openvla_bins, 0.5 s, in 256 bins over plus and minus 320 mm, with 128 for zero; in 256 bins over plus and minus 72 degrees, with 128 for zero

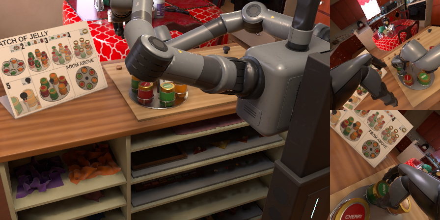R -112 -155 1649, -4 83 56, -74 -40 54, 54, tips 17 10 124, 27 81 125, 6 81 125, -14 43 56. L -126 -247 1393, 13 80 58, 32 53 -79, 93, tips 17 9 123, 28 -98 126, 6 -103 124, -13 -40 66. Base. Camera 870, 4 -84 -54

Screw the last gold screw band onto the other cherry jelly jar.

150 105 130 128 122 124 204 128 123 128 129 134 128 128 134 128 128 127 130 128 128 128 128 128 128 248 128 128 128 128 128 128 128 128 128 128 128 128 128 128 128
